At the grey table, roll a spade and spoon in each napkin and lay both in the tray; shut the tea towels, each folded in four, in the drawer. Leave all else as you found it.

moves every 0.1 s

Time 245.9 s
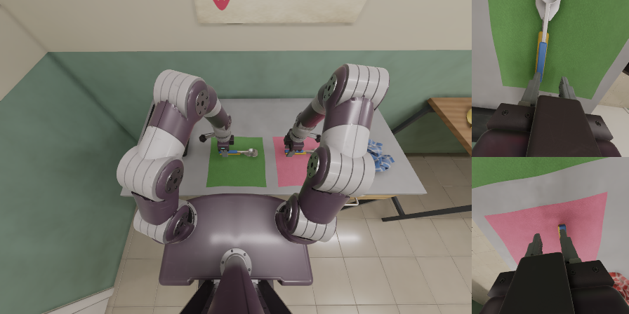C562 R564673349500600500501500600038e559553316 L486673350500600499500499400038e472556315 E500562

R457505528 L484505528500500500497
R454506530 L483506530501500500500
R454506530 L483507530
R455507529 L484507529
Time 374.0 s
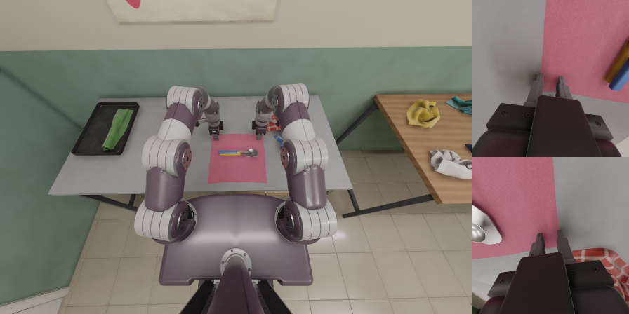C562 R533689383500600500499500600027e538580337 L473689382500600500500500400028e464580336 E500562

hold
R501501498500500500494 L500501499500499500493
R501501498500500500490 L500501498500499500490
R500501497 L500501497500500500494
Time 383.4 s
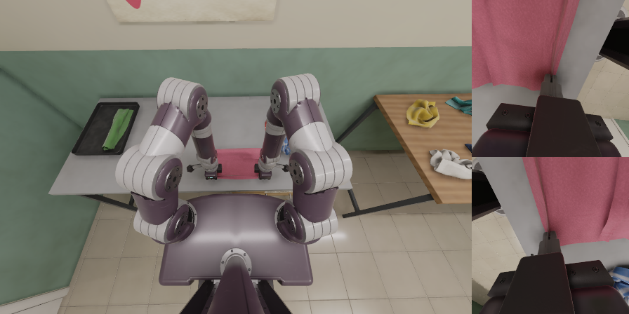C562 R532689321500600499500501600002e533562321 L473689321500600500500500400002e471562318 E500562

hold
hold
hold
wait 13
R500494502 L500493502
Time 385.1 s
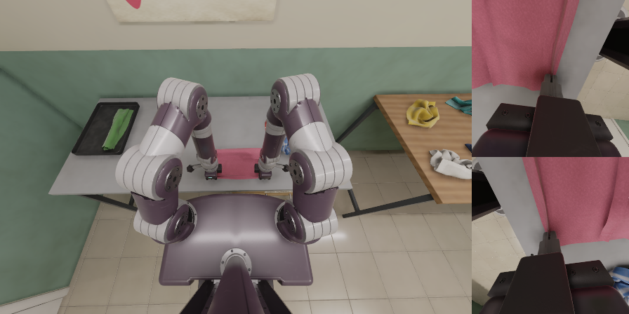C562 R532689321500600499500501600002e533562321 L473689321500600500500500400002e471562318 E500562

R500486505501500500500 L500485504
R500479507 L500479506
R500476508 L499476507
R500476510 L499475510
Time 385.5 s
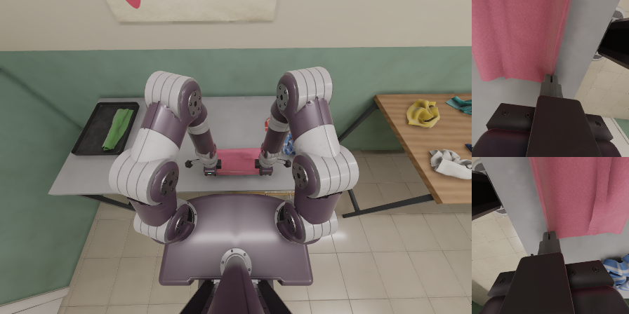C562 R532681324500600500500500600002e534554316 L472681324500600500500500400002e469554313 E500562

R500478512 L500477512
R500479515 L500478515
R500480516 L500479517
R500483517 L500481519
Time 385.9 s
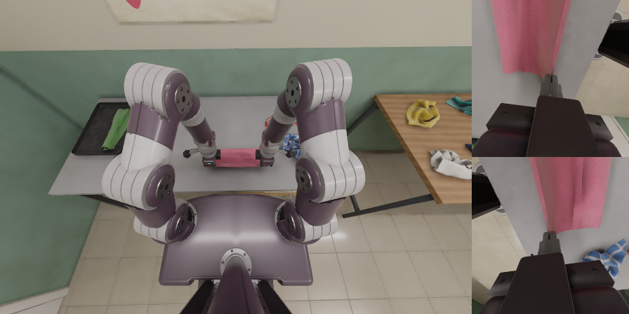C562 R532671331500600500500500600002e537547310 L473671331500600500500500400002e466548308 E500562

R500486518 L499484519
R500489519499500500500e501498498 L499489519499500500500e499495510
R501492519497500500500 L500492520498500501500
R501495520496500499500 L500494521497500501500
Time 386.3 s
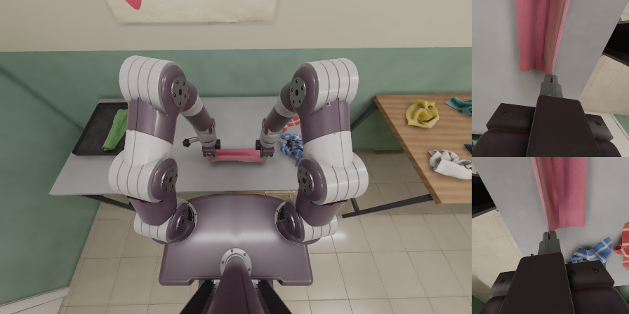C562 R533667339500600497500503600002e538547311 L473666340500600498500498400002e465547311 E500562

R500496521496500499500 L500495522496500501500
R500496520497500499500 L499496522497500501500
R500497521497500499500 L499498522497500501500
R500501521496500499500 L500501522496500501500
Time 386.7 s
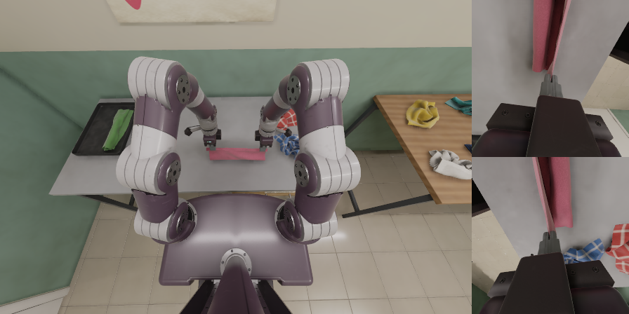C562 R533666349501600491500509600002e538551316 L472665350498600492500492400002e464550316 E500562

R500505521496500500500 L500505523496500501500
R500509521496500500500 L499510524496500501500
R500512520496500499500 L499513523496500501500
R500514518497500499500 L500515519497500500500
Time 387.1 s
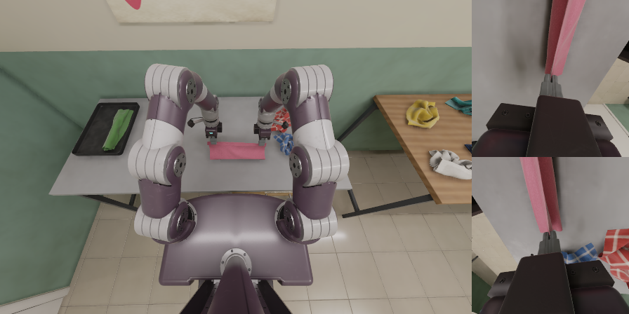C562 R532670358502599484500516599002e538559324 L472669360497599484500484401002e465559325 E500562

R500514514497500499500 L500515516497500500500
R500514511497500500500 L499516512497500501500
R500514509498500500500 L499516510
R501516507 L500516509499500500500
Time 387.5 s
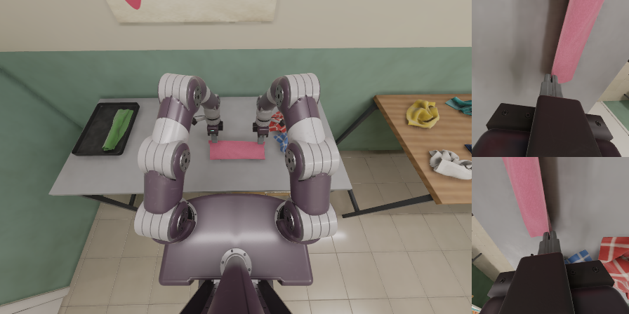C562 R532677364502598479500521598002e538568330 L472676366496598480500480402002e465569331 E500562

R501516506499500499500 L500517507
R500515505 L500517506499500500500
R500515504499500500500 L500516505499500501500
R500512503499500500500 L499513503499500501500
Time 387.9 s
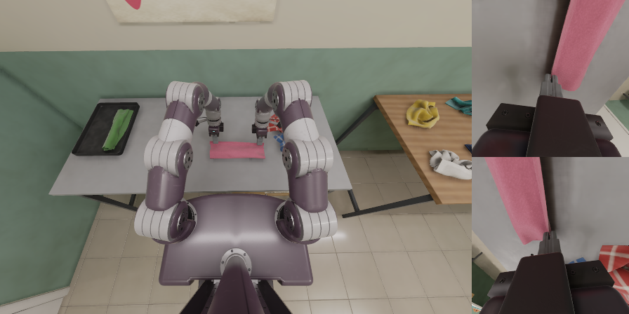C562 R533684367503597477500523597002e537576334 L473684370496597477500477403002e466577335 E500562

R500509501499500500500 L500509501
R500504500499500500500 L500504499
L500501499500500500500
hold
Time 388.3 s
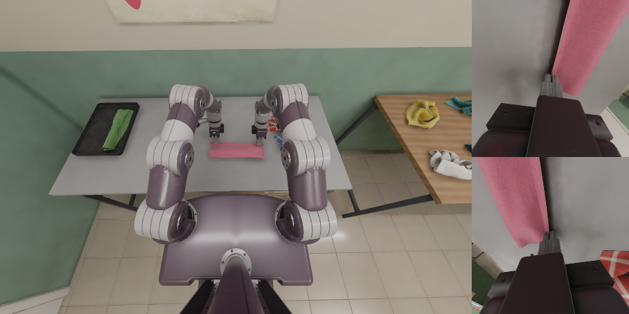C562 R532686367503597476500524597002e537579335 L473687370496597477500477403002e466580336 E500562

hold
R500501502501500500500 L500500503501500500500
R499502505502500500510 L500501505502500500510
R499501504501500500506 L500501503501500500506
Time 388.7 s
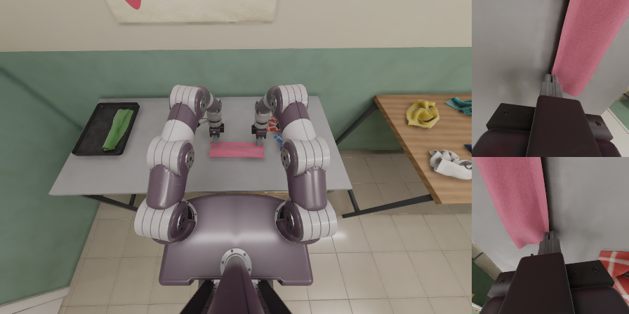C562 R532687369503597477500523597002e537579336 L473687372496597478500478403010e466581337 E500562

R500500501 L500500501
hold
hold
hold
